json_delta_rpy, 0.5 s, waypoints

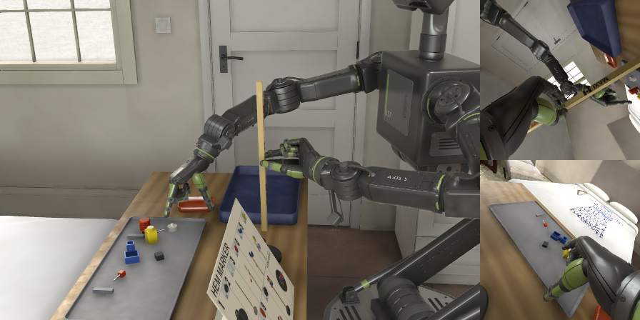R 641 46 93, -2 24 -97, 98 22 3, 71, tips 15 -12 123, 15 105 124, 6 43 75, -10 40 67, -22 39 60. L 455 157 253, 92 -40 0, 40 91 -3, 9, tips 15 -35 124, 24 -58 126, 6 -59 126, -10 -43 56, -22 -42 51. Base. Camera 671 1340 712, -12 -93 -35, -99 14 -3

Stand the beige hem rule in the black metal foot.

{"right": {"position": {"x": -0.1, "y": 0.3, "z": 0.1}, "thumb": {"thumb_x": -0.2, "thumb_y": 0.3, "thumb_z": 0.1}, "index": {"index_x": 0.8, "index_y": 0.5, "index_z": 0.4}, "middle": {"middle_x": 0.0, "middle_y": 0.0, "middle_z": -0.1}, "ring": {"ring_x": 0.0, "ring_y": 0.0, "ring_z": -0.1}, "little": {"little_x": 0.0, "little_y": 0.4, "little_z": 0.7}}, "left": {"position": {"x": 15.7, "y": 7.0, "z": -15.9}, "rotation": {"roll": 0.0, "pitch": -0.1, "yaw": -2.0}, "grip": 0.00, "thumb": {"thumb_x": 1.1, "thumb_y": -8.7, "thumb_z": -2.7}, "index": {"index_x": -2.0, "index_y": 6.0, "index_z": -2.0}, "middle": {"middle_x": -0.2, "middle_y": 3.4, "middle_z": -1.3}, "ring": {"ring_x": -0.3, "ring_y": 0.5, "ring_z": 0.1}, "little": {"little_x": 0.6, "little_y": 0.8, "little_z": 0.7}}, "base": {"forward": -0.1, "left": 0.0, "turn_left": 0.0}}
